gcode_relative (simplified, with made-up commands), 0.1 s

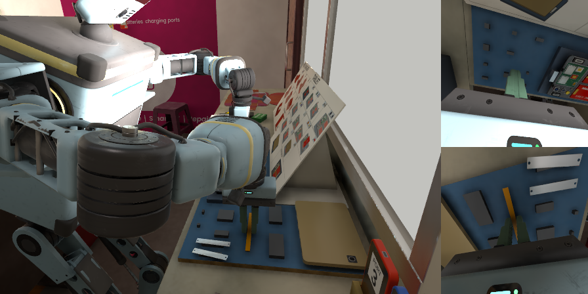R 459 -135 31, 0 0 -100, -100 0 0, 11. L 408 301 76, 0 0 -100, -1 -100 0, 0. Base. Camera 491 -656 460, -16 90 -40, 99 15 -4

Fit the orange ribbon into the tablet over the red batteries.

T1 G91 G1 X0.0 Y0.0 Z0.0 A0.0 B0.0 C0.0 S8.2
